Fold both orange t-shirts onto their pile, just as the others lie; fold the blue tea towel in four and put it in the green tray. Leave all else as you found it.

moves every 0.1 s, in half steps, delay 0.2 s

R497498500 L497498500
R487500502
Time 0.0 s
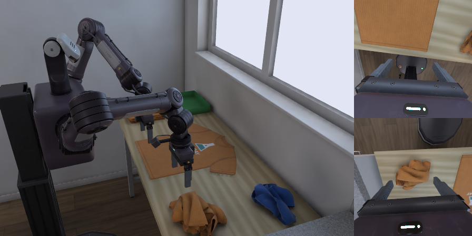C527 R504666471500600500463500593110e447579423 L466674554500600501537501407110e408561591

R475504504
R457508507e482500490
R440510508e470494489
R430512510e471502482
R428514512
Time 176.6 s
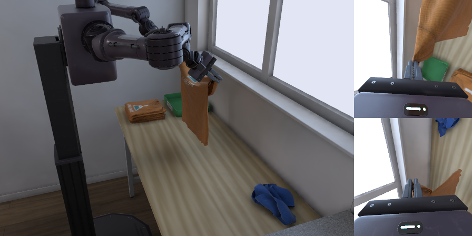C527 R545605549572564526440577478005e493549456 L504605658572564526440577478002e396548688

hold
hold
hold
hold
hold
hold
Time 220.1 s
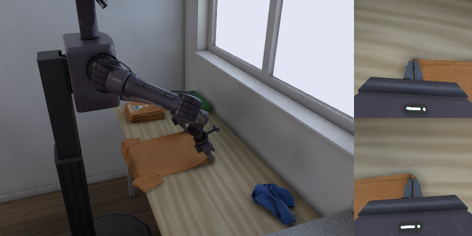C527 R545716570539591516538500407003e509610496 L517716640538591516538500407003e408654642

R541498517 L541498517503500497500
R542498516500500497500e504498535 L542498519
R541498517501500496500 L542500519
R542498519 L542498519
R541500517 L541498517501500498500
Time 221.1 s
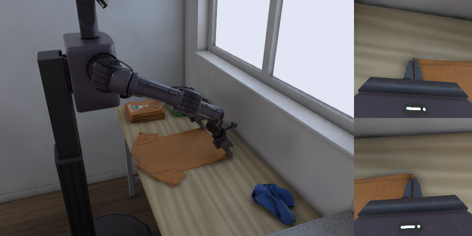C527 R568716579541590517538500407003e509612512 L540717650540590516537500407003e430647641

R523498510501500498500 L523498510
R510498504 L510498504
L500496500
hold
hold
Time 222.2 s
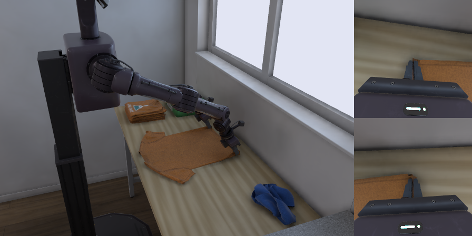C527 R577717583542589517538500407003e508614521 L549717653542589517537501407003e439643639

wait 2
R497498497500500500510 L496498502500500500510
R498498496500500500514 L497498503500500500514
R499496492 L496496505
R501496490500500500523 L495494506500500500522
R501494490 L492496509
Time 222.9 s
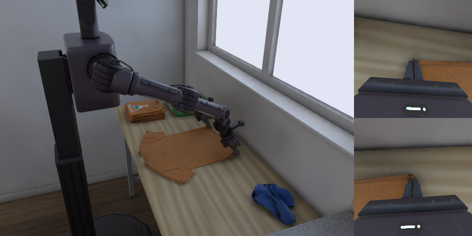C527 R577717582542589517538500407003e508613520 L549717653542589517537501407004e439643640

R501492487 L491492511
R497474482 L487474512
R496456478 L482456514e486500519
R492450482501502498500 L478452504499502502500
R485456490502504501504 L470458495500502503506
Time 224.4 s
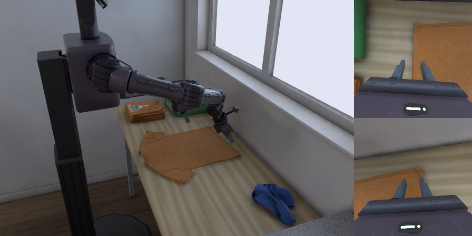C527 R567697586542589517528505404038e512604509 L510699641536592514527504404043e402657635

R473498522498508499500 L423504451496510505500
R470500522497510500500e497502537 L425504450496510505500e446500477
R470502522496510499500 L426506448496508505500e447496485
R470502522496510499500 L428508445496508505500
R469504520496510499500 L428510442496510505500
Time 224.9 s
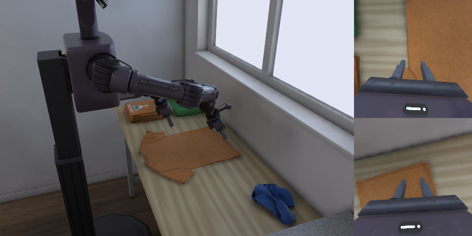C527 R560696591543589513520504402038e511605515 L490699629534594510520503402043e388658629

R469506520496508499500 L431512442496510505500
R474508517496506499500 L444512451497508503500
R484506512498506499500 L461510466496504502500
R489504506 L479506482
hold
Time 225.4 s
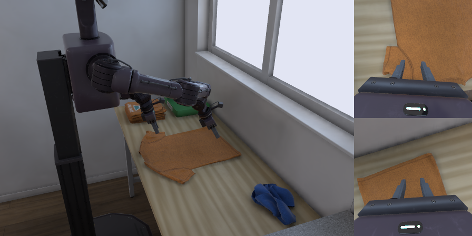C527 R552698598545589505512500401038e509608525 L471702614531595504511501401043e371651635

R500498497500500500500 L498500496500502500500
R500498497
B500500501
B503502510
B507505527
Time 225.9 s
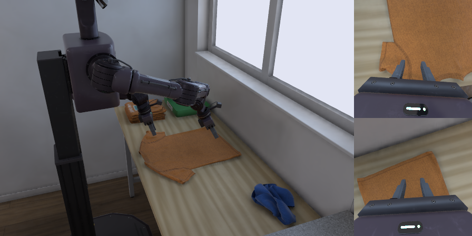C527 R551699598545589505511500401038e508608526 L470702613531595503511499401043e370651636

B511508544
B514511555
B515512561
B514512560
B513510552
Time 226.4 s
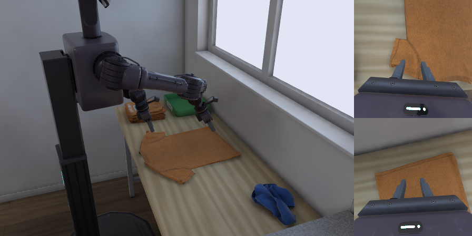C527 R548699620544589510523500403038e514608543 L465702625530595506523499403043e364651635

B510507537
B505504520
hold
hold
hold
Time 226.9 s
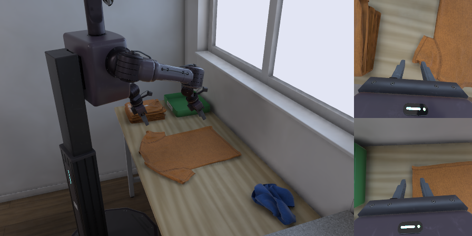C527 R538699651542589517539500408038e518608569 L456702642529595511538499408043e354651635

hold
hold
hold
hold
hold
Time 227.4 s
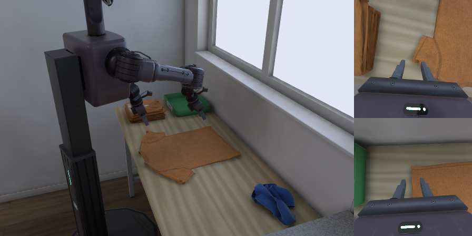C527 R538699650542589517538500408038e518608569 L456702641529595511538499408043e354651635

hold
R501500498 L500500497
R509508502 L504508498
R519520506 L507518498500502503500
R529532509500502500500 L511526499
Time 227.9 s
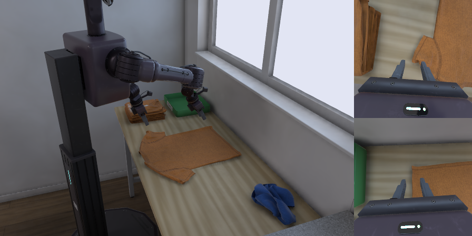C527 R538699650542589517538500408038e518608569 L456702641529595511538499408043e354651635

R533540511500504500500 L513530498499502504500
R525540508 L508532499
R514536505 L505530497500502503500
R510530504 L504526498500500503500
R507528501 L503524497
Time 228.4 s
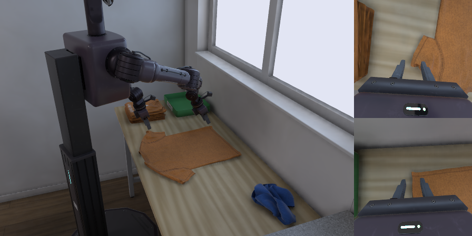C527 R546709653542589516537499407038e511613575 L459710641526596510537500407043e358652641

R503522500 L500520497499500502500
R501514498 L498512499
R500506497 L501504498
hold
hold
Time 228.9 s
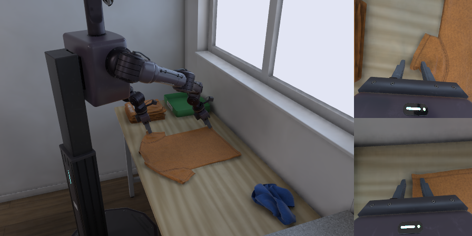C527 R547716654542589516537500407038e508616577 L460716641524597509537500407043e360651643

hold
hold
hold
L500500494
hold
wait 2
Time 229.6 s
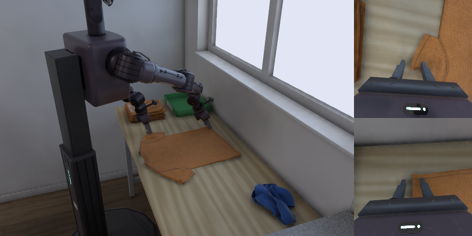C527 R547716654542589516537500407038e508616577 L460716641524597509537500407043e360651643

hold
R500502497 L498502499
R501510496 L501510498
R500512497 L501514498
R501508498 L500512500
L500506500
R500502497 L500506497
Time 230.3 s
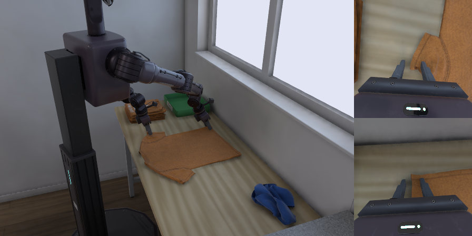C527 R548718655542589516537500407038e506618578 L460718641524597509537500407043e360651645

R500502497
R501504498 L498504499502500501503
R501506498 L500506500502500501503
hold
R501506496502500501494 L500506497500500500492
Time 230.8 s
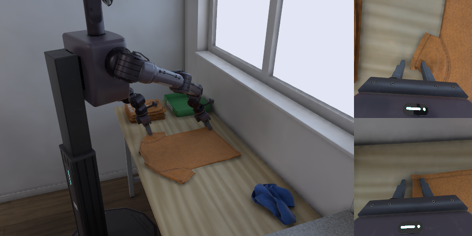C527 R548718655543589516537499407038e505618579 L460718641524597509537500407042e361651645

R502506494 L500506494
R502506491502500501487 L501504493502500501485
R504504490 L502504491
R503506487500500500481 L502506494502500501489
R501506490 L501506493
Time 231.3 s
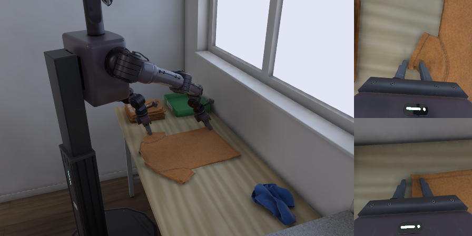C527 R549718654543589517537500407027e506618578 L461718640525596509537500407030e361651645

R499504492502500501494 L500504494502500501492
R501506490 L500506494
R501506490499500502495 L500506494502500501494
R502506489499500502500 L501506493
R501504490502500501495 L501506493
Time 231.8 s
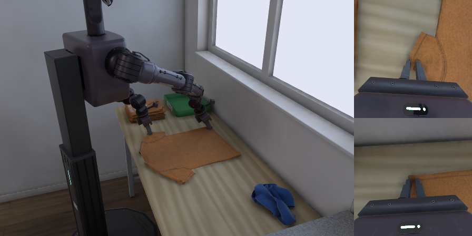C527 R550718652543589517537500407006e507618577 L461718638524596510537500407008e362651646

R502506489 L501506493500500500495
R501506490 L501506493
hold
L498506496
hold
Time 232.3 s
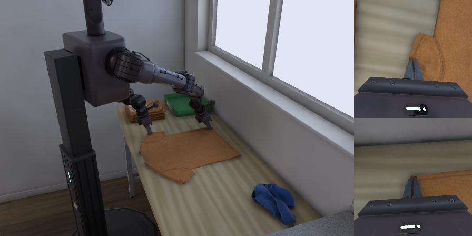C527 R550718651542589518537501407003e509618575 L462718638525596510537500407003e362651646

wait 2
R502500491502500501500 L500492494
R501494490505500504500 L501474490500502503500
R502484489509500505500 L506454481
R503476487512500505500 L508442473503500503500
R505474486513500506500 L511442467
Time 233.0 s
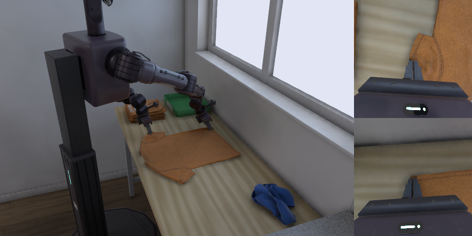C527 R550718651541589519537502407002e511617573 L462716637524597510536500407003e362652644

R505476486513500506500 L513448461504500501500
R505480483512500505500 L517456454504500501500
R506482481512500505500 L519462448503500503500
R507486480512500505500 L520468443503500503500
R509486478512500505500 L520474441
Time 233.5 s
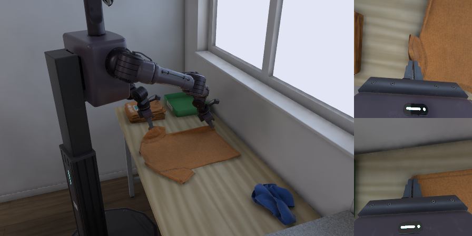C527 R551712647537588529536515408002e519614561 L466702628523597513536504407003e367656634

R507490477512500505500 L520482438503500500500
R506492478513500503500 L521488436503500500500
R506496478513500503500 L522494439502500501500
R507498477512500505500 L521502436502500501500
R506500476512500505500 L521508436502500501500
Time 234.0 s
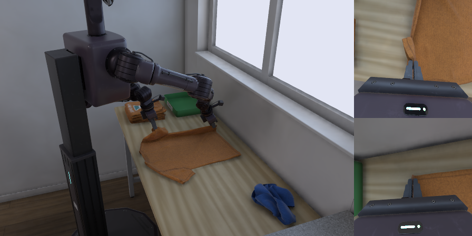C527 R554709642533586538535526410002e524612548 L472695611521596516536507407003e379659634

R506500478512500505500 L520512438502500501500
R506504478512500505500 L519518439503500500500
R504506480513500506500 L519524442503500500500
R503510481514500505500 L518534449502502501500
R503514484514500505500 L514542457502502501500
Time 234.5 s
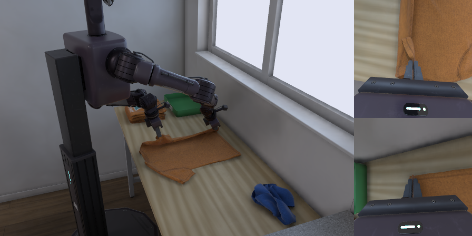C527 R556710635529583547534538414002e526613538 L478698594520596518536510407003e394659633

R503516487514500505500 L509552465503500500500
R502518491514500505500 L507554474503500500500
R500516494510500504500 L503548484
R498512496509500502500 L501536490500500500500
L498520496
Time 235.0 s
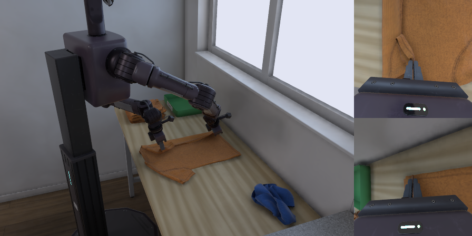C527 R558715631525577559531551420002e524617531 L483712583519596521536513408003e407657632

R496500499
hold
hold
hold
hold
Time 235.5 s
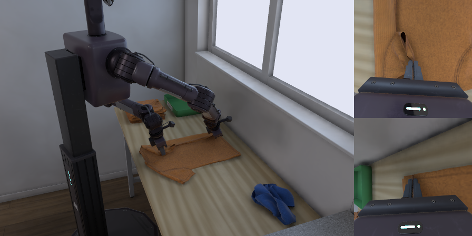C527 R558716631524575561531554421002e524618530 L483716582519596521536513408003e408657632

R497498503
L496498502
R496498502
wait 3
R500498497 L500500497
R501498493500500500510 L501500493500500500510
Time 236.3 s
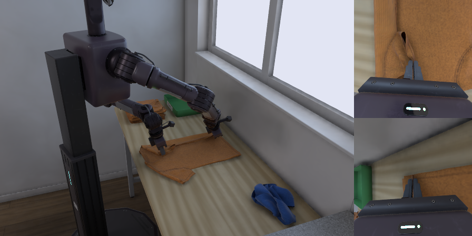C527 R558716631524575561531554421002e524618530 L482715582519596521536513408003e408657632

R501496490500500500504 L502498491500500500504
R499496492500500500509 L502496491500500500509
R501494496 L500496494
R498494499500500500516 L497496497500500500506
R497494500 L497496500
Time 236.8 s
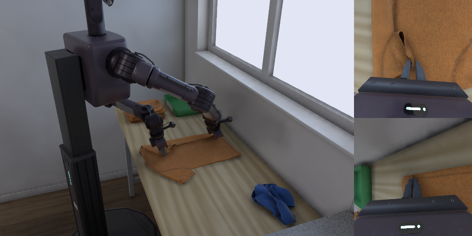C527 R558716629524575561531554421009e524617529 L483715580519596521536514408013e409656630

R498494499500500500512 L497496500500500500521
R500494497 L497496500
R498494496500500500510 L498494499
R499484489494500498500 L497482497497500497500
R500472482491500495500 L497470497493500496500
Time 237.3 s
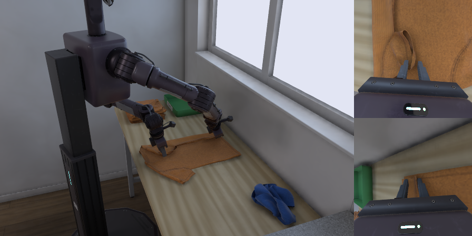C527 R559715629524575561530554421026e524616528 L483714580518596521536514408025e409657630

R502460470487500494500 L496460499491498495500
R503454457480498493500e514456478 L495452503492498493500
R503450439475496492500 L491450516492498493500
R502450425471496491500 L488452532492496493500
R498452418470494489500 L484456542494494495500
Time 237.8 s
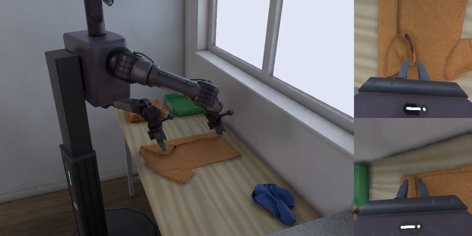C527 R560705621528581551534542416026e527609523 L483705580522596515537506407025e405658631

R490458417468494491504 L483462549495494493504e457504507
R481468425470492495500 L488472553497492492500
R469476435473488500509 L498480557497490492507
R452484439475486504500 L517484568498488493500
R439486439475486507505 L535486579498488493504
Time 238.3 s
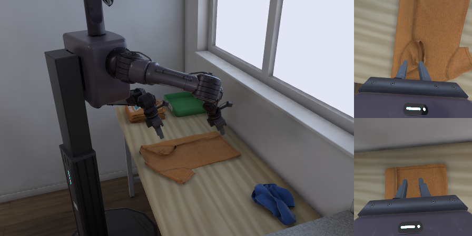C527 R557695599531590530542515410035e527598512 L480695593528595512543498410032e393659634

R430488441476486509500 L549488586497486492500
R424490447476484509504e501482496 L557490590499486492500
R423494454478484510500e503486503 L558492588499486492500
R423496464481484510500 L557494587501486493500
R423502475485486511500 L552498583504484495500
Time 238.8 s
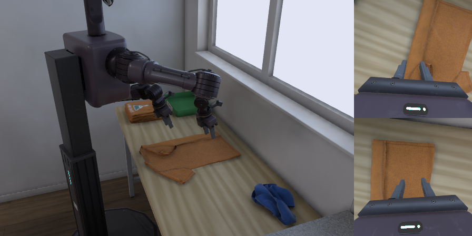C527 R538691583521597512555498417044e526593507 L494692618533593513554493416036e393659636

R423504485491486511500 L549500580505484497503
R423506496494486510500 L548504579507484498500
R420508507494486510500 L549508578510484498500
R418512518494486510500 L549510578510486498500
R415516527494486510500 L549514580507486498500
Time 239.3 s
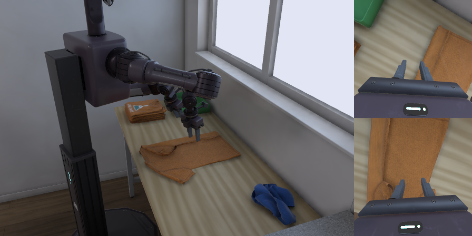C527 R518693580511599505566497425044e527595510 L509693640533592524566496425039e404655643

R414518537494486510500 L552516577507484498500
R415518542494486510500e510520586 L550518573507484498500
R430516540495488509500e504518578 L541516560507488498500
R448512532498492506500 L528510541504492498500
R470506516 L514504518
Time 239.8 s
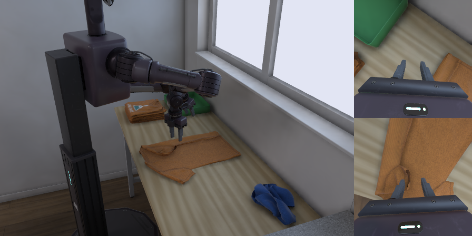C527 R498697588502600501575499434044e530600526 L521697659529590533575500434039e414649650

hold
hold
hold
hold
hold
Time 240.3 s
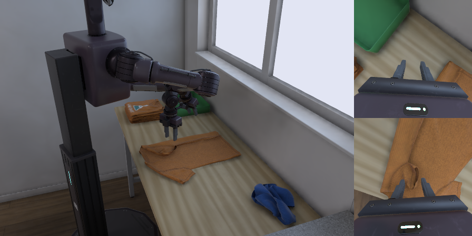C527 R493699591500600500577500436044e529602534 L524698662529589535577500436039e419646652

R499498502500498500500
R500498500 L497498500
R500500500500500500500
hold
hold
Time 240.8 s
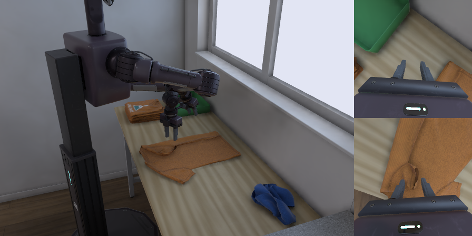C527 R493699591500600500577500436044e529602533 L524699662529589535577500436039e419646652

R497498500
B500499497
B500497487
B500493472
B501490458
B501487446
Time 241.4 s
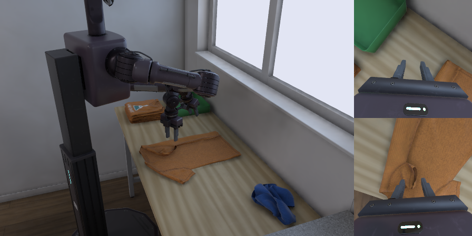C527 R494699589500600500575500434044e529602531 L527699659530589534575500434039e420646651

B500485437
B500483431
B501483428
B501483428
B500484432
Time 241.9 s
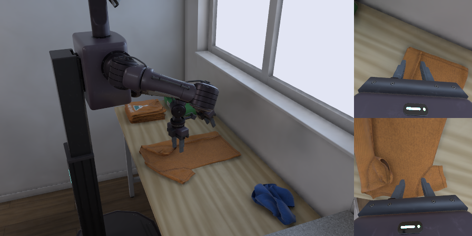C527 R502699562500600500558500419044e523602501 L550699623537589526558500419039e442646641

B500485439
B500488448
B500490459
B500494473
B501497488
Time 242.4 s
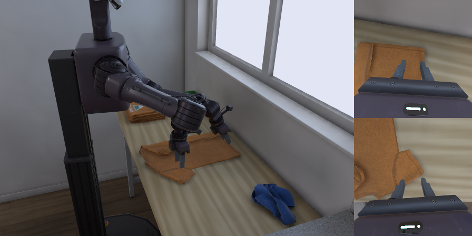C527 R503699532500600501537501407044e507602464 L564699579542589517537500407039e466646621

hold
hold
hold
hold
R501510498 L510508504
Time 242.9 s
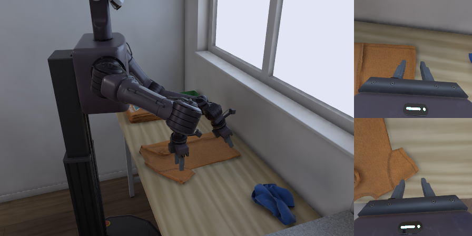C527 R503699530500600500535500406044e505602462 L565699576542589516535500406039e468646619

R507522501 L523520513
R512534505 L534530516500498500500
R513542503500498500500 L539536516
R510542504 L529538512
R504538501 L518536510
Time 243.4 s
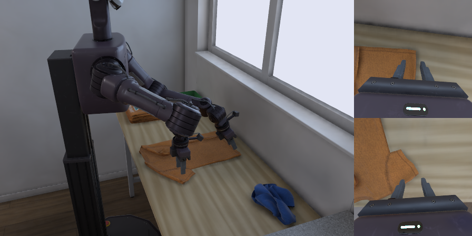C527 R505705530500600500535500406044e505604463 L571704578542589516535500406039e471644618

R502534501 L509532505
R502532501 L506530505
R502524501 L503522503
R500516500 L502514501
L499508502
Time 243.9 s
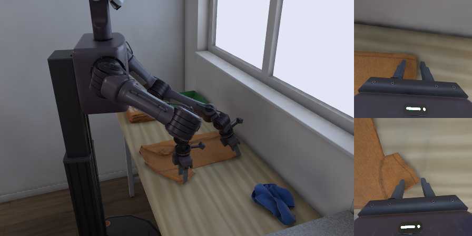C527 R507715530500600500536500407044e504610465 L576714580542589516535500406039e476641613

hold
hold
hold
L497498500500498500500
hold
R497500500
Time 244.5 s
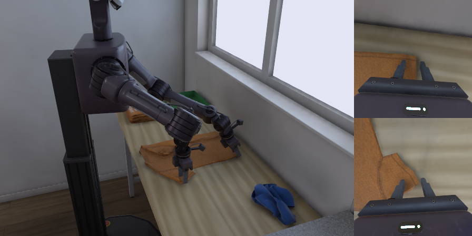C527 R507716530500600500536500407044e504610465 L577716580542589516536500407039e477640612

hold
R496498502
hold
hold
hold
R499504502 L497502503
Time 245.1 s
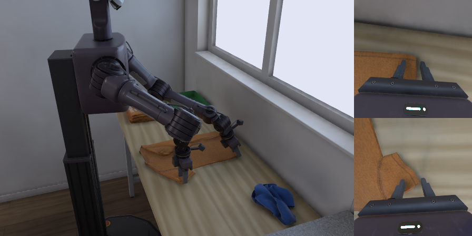C527 R507716530500600500536500407044e504610465 L577716580542589517536500407039e477640612

R497512500 L499510502
R497514500 L500512503
R499510502 L500508503
R499506502 L500506503
R497504500 L500504503
R497504500 L500506503
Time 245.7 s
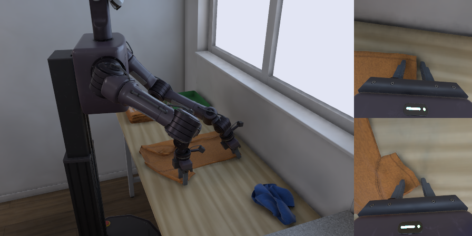C527 R507719530500600500536500407044e504612466 L577718580542589517536500407039e477640611

R499506502
hold
hold
R497504500498500499493 L498506506500500500493
R497504503 L496506507
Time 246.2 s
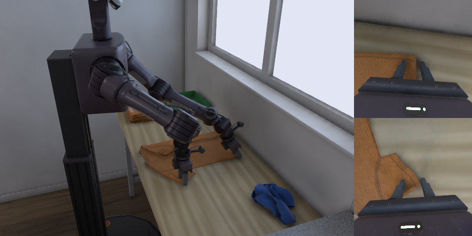C527 R507720530500600501536501407043e504612466 L578718580542589517536501407039e478639609

R495504506497500500486 L495506509498500499487
R495504506 L494506510
R496504505498500499492 L494506510499500502485
R495504506500500500500 L495506509
R496504505500500500493 L495506506499500502493
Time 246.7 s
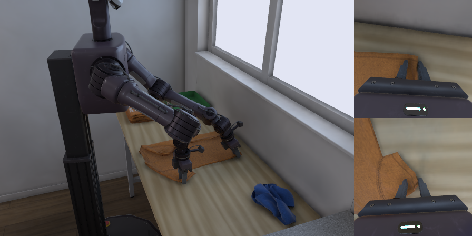C527 R506719531500600500536500407029e504612467 L577718581543589517536500407026e478640611

R495504506 L495508509
R496504505497500500494 L495508509498502499496
R495504506 L494506510
R496504505500500500495 L494508510500500500495
R496504507 L492508512
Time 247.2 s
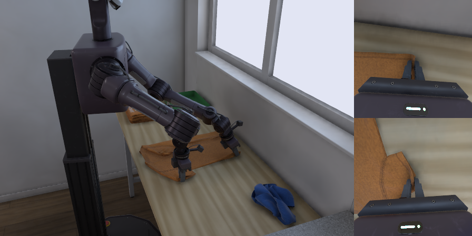C527 R506719533500600500536500407008e505613469 L577718583543589516535500406007e477640613

hold
R496502505
L495510509
hold
hold
